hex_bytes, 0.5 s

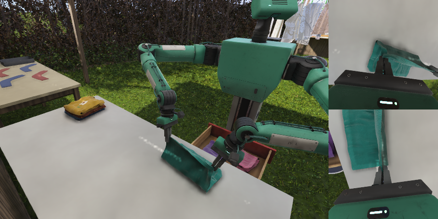R 33 545 663, 5 96 -28, -63 -18 -76, 3. L 221 542 491, -35 94 4, -77 -31 55, 3. Base. Camera 1461, 1 49 87, 100 -3 0

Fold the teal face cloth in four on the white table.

8065AC8B64D47FF74DFF56187598B97A2AAB8D1FE6800800800
